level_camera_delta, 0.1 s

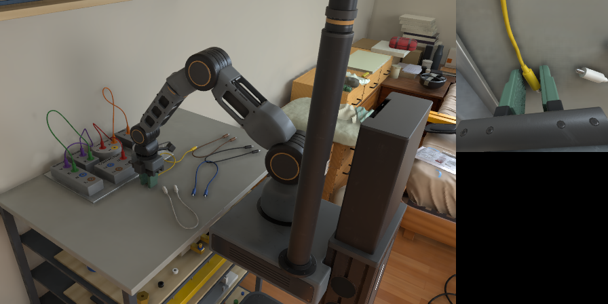R -241 760 1086, 0 100 0, 84 0 -54, 23. Base. Camera 772, 2 50 86, 100 -4 0

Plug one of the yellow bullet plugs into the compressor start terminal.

R500500500499500501501 B500500500
